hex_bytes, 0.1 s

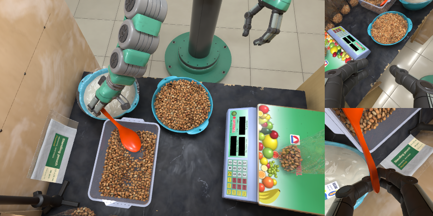R -255 706 297, -58 77 -26, -44 -56 -70, 0, tips 0 -6 144, 12 2 145, -12 4 146. L 260 572 484, -35 82 -45, -48 26 84, 39, tips 0 29 146, 12 -28 147, -12 -27 147. Camera 832, -4 92 39, 100 4 0

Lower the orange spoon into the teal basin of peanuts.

8017E6834800800800FFF800800800800800800800800800800800800800800800B0A800800800800800800800800800
